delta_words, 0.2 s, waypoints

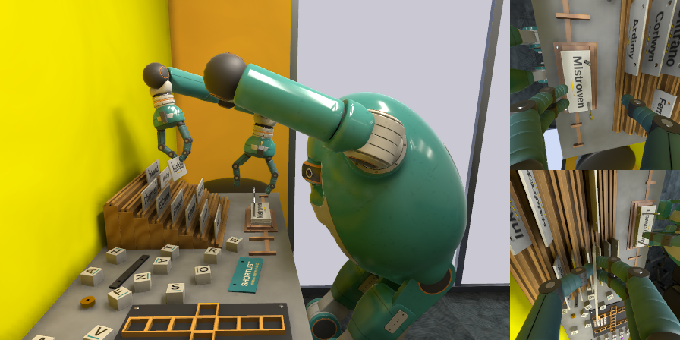R -219 212 1009, 24 96 -11, 97 -25 -2, 0, tips 0 -9 145, 12 7 146, -12 7 146. L -8 301 1016, -19 98 -3, -98 -18 6, 76, tips 0 48 145, 12 -46 147, -12 -46 147. Base. Camera 414, 0 24 97, 100 1 0

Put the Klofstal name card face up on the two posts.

R right 60 down 10 away 30 tipnear 4 cw 2 tipright 17t500511494i500492496m500490496 L left 30 up 60 tipnear 2 cw 5 tipleft 15 open 1t500501500i500500500m500500500 B500500500
